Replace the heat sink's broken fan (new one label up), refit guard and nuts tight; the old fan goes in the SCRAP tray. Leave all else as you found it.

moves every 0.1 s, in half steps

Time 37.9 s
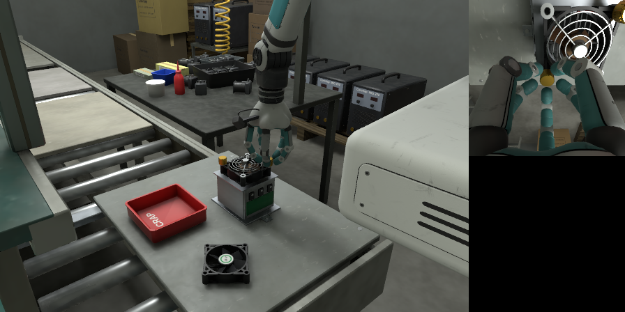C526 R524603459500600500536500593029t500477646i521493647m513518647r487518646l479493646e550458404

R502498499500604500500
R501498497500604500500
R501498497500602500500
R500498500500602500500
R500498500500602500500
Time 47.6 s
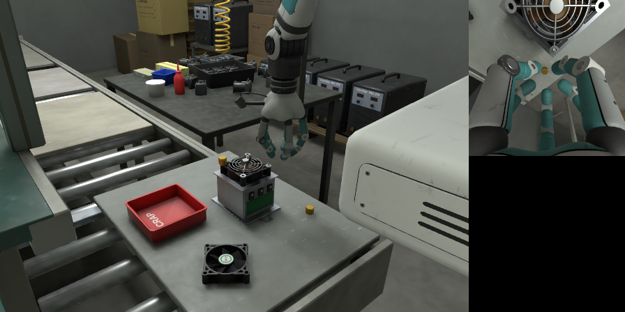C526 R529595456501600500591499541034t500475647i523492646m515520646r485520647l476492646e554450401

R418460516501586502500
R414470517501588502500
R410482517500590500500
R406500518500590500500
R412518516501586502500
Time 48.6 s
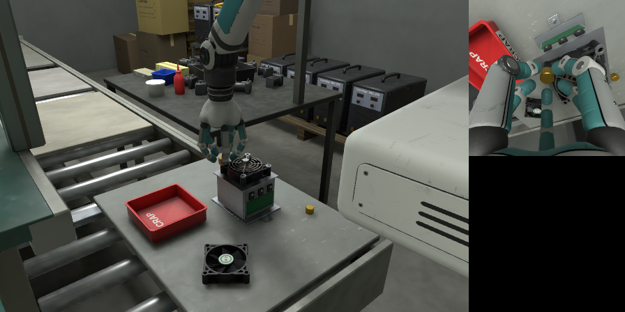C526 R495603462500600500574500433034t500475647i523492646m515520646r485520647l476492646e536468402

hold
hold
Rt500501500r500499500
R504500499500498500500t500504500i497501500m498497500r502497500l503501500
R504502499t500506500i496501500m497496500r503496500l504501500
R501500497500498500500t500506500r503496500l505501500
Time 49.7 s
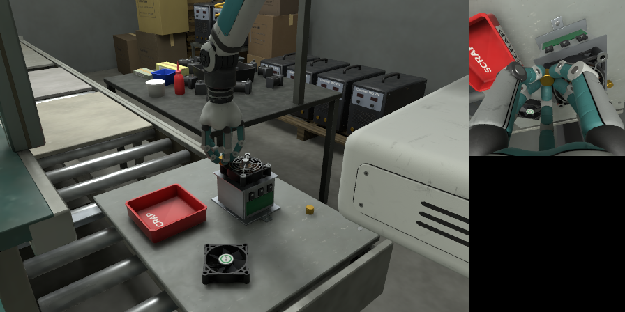C526 R495604462500600500584500446018t500482648i517495647m510514647r490513648l484495647e536469402

R502500499500416500500t500506498i496501498m498496498r503497498l504502498
R502500499500404500500t500511495i489503493m494491493r508492493l510504493
R502498499500398500500t500515493i483505489m490485489r512486489l516506489
R502498499500398500500t500515492i482505489m489484488r512485488l517505488
R502498499500398500500m490484489l517504490
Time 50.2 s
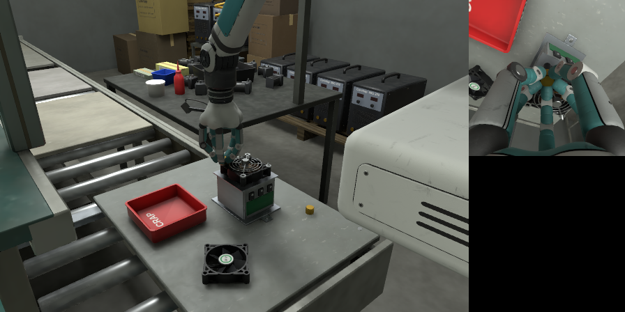C526 R495604462500600500595500531015t500485647i516495646m509513646r491512647l486496646e536469402

R502496499500396500500
R502496499500396500500m491484489
R501496497498398501500
R501496497498398501500
R501496497500396500500
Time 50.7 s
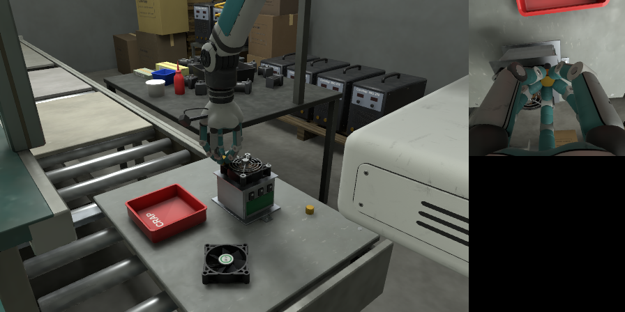C526 R495604463500600500528500596015t500485647i516495646m509513646r491512646l486496646e536469402

R501496497500396500500
R501496497500398500500
R501496497500398500500
R501496497500396500500m492483489
R500496496500396500500
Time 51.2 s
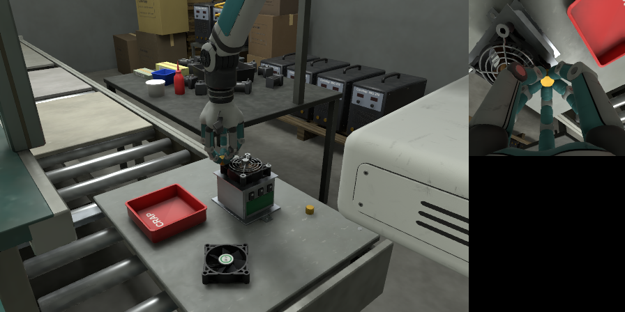C526 R495604463500600500436500577015t500485647i516495646m509513646r491512647l486496646e536469402

R500496496500398500500
R502496495500398500500
R502496495500396500500
R503496497498396501500
R503496497498398501500
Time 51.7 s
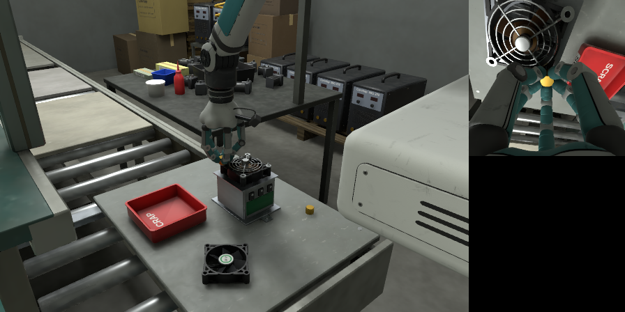C526 R495604463500600500400500490015t500485647i515495646m509513646r491512647l485496646e536469402

R502496495500398500500i484506490l518503489
R502496495500396500500
R503496497500396500500
R503496497500398500500
R503496497500398500500
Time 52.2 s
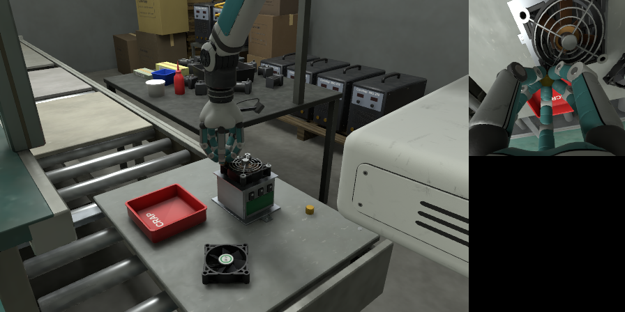C526 R495604463500600500452500412015t500484647i516496646m508513646r491512646l486495646e536469402

R503496497500396500500i484505491m493483490
R503496497500396500500
R503496497500404500500
R503496497500440500500
hold
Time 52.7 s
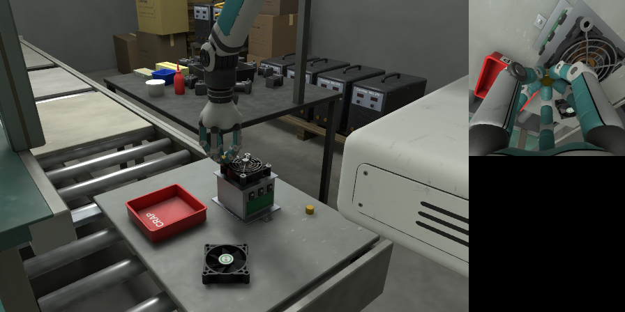C526 R495604462500600500531500405015t500484647i516495646m509513646r491512646l486495646e536469402

R504496499
hold
Rt500511494i487505492m494487492r509489492l513503492
Rt500504498i496502498m498495498r503496498l505501498
R504496499500506500500t500499500i501500500m500501500r500501500l499500500
R504496499500512500500
R504498499500520500500m501501500r500501500
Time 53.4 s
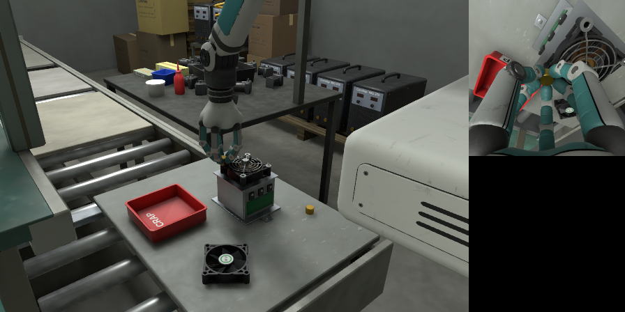C526 R495604462500600500532500405017t500482648i517495647m510514647r490513647l484495647e536469402

R502498499500542500500t500500499i501500499r500500499l500500499
R502498499500564500500t500498499i503499499m502502499r498502499l498499499
R502498499500584500500t500494499i505498500m503504500r496505499l495498499
R502496499500598500500t500494499r496505500l495497500
R502496499500602500500t500497500i502499501l497499501
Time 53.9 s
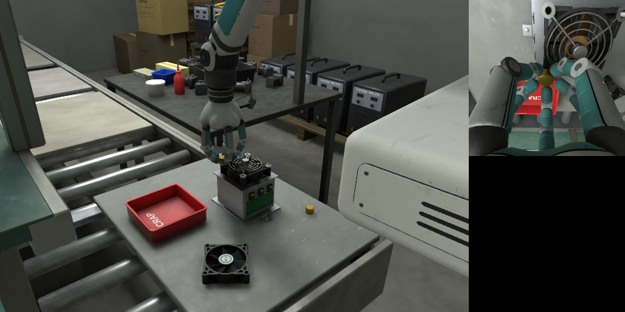C526 R495603462500600500467500406027t500477647i521493646m512517646r487517646l480494646e536469402

R502498499500602500500r499501500
R502498499500602500500t500501500
R502498499500602500500t500501500
R502498499500604500500r500500501
R502498499500604500500
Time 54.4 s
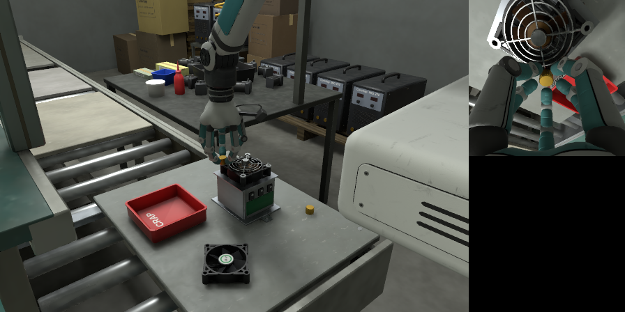C526 R495603462500600500403500474029t500477647i522493647m513518647r486518646l479493647e536469402

R502498499500602500500
R502498499500602500500
R502498499500602500500
R502498499500602500500
R502498499500604500500
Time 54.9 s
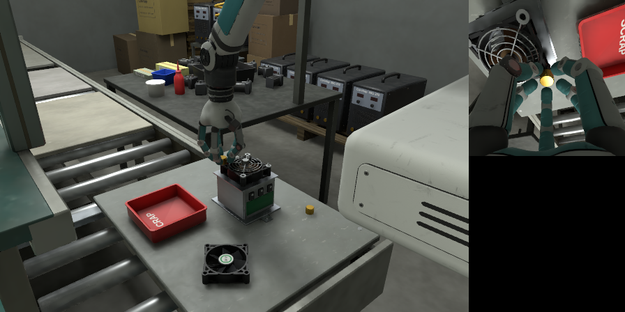C526 R495603463500600500424500565029t500477647i522493647m513518647r486518647l479493647e536469402

R502498499500604500500
R502498499500602500500
R502498499501602502500
R503498497501602502500
R504498499500602500500
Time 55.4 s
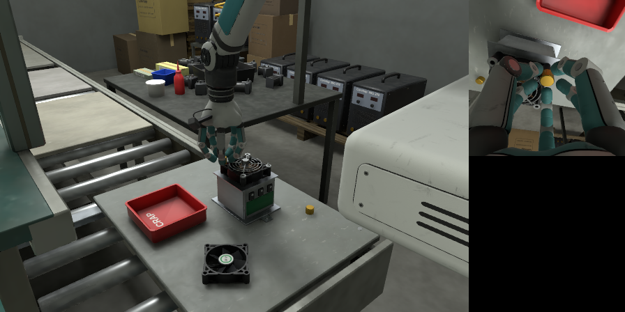C526 R495603462499600500511500599029t500477647i522493647m513518647r486518647l479493647e536469402

R502498499500604500500
R502498499500604500500
R502498499500602500500
R502498499500602500500
R502498499500602500500
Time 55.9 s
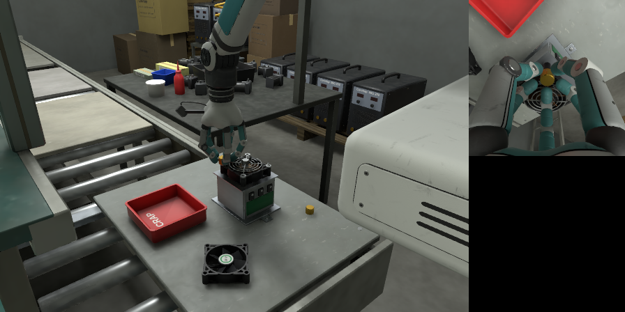C526 R495603462500600500588500547029t500477647i522493647m513518647r486518647l479493647e536469402

R501498497500602500500
R501498497500604500500
R502498499500596500500
R502498499500560500500
R502498499
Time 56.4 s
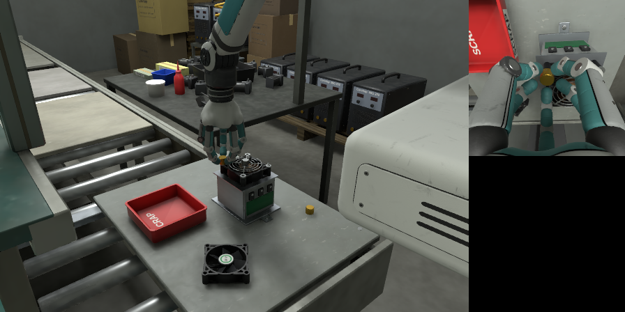C526 R495603462500600500594500466029t500477647i522493647m513518647r486518647l479493647e536469402

hold
hold
Rt500504500i496501500m498497500r503497500l504501500
R502500499500496500500t500505500i495502500m497496500r504495500l506502500
R502500499500492500500t500505500i495502500m497496500
R502500499500484500500t500505500i494502500m497495500r504495500l506502500
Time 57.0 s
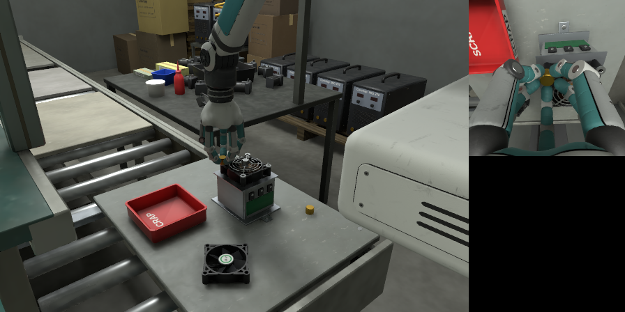C526 R495604462500600500595500467021t500482647i518494647m511515647r489515647l483495647e536469402

R502498499500460500500t500505500i494502500m497495500r504495500l506502500
R502498499500436500500t500501499i498500499m499499499r502498499l502501499
R502500499500416500500t500504498i494502496m497495496r504495496l507502496
R502500499500404500500t500507496i489503493m494491493r507491493l511504493
R502498499501398502500t500509495i486504492m493488493r508489492l513505492
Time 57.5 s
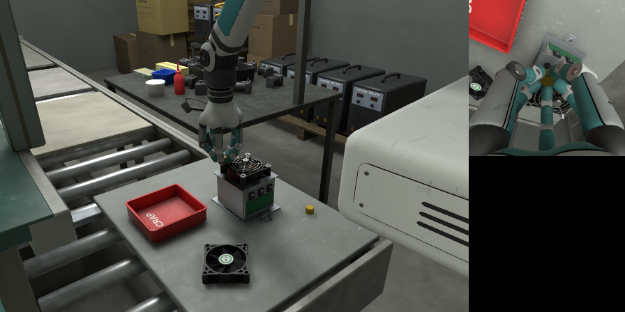C526 R495604463501600500598500521017t500483647i516495647m509514647r491513647l485495647e536469402

R502498499501396502500m493489493
R502496499500396500500
R502496499500398500500
R502496499500398500500
R501496497500396500500
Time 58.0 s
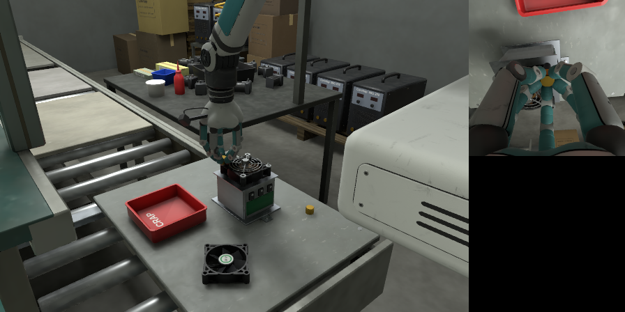C526 R495604463500600500529500596015t500484646i516495647m509513646r491512647l485495647e536469402

R501496497500396500500
R501496497500396500500
R501496497500396500500
R501496497500398500500m495488493
R501496497500398500500
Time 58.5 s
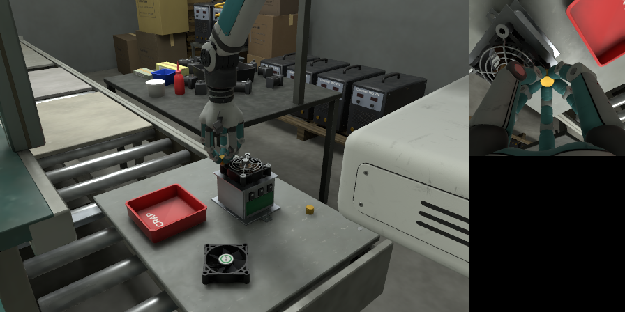C526 R495604463500600500445500583015t500484646i516495647m509514646r491512647l485495647e536469402

R501496497500396500500
R501496497500396500500
R503496497500396500500
R503496497499396498500
R503496497499398498500
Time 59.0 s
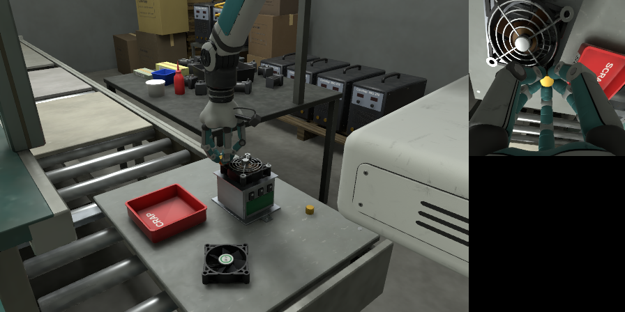C526 R495604463500600500400500491015t500484646i515495647m509513646r491512647l485495647e536469402

R503496497500398500500
R503496497500396500500
R503496497500396500500
R503496497500396500500
R504496499500398500500
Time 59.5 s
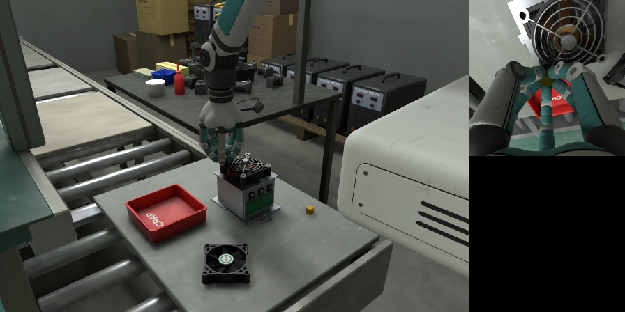C526 R495604463500600500443500418015t500484646i515495647m509513646r491512647l485495647e536469402

R504496499499398498500
R504496499499396498500
R504496499500402500500
R504496499500440500500
R504496499500480500500
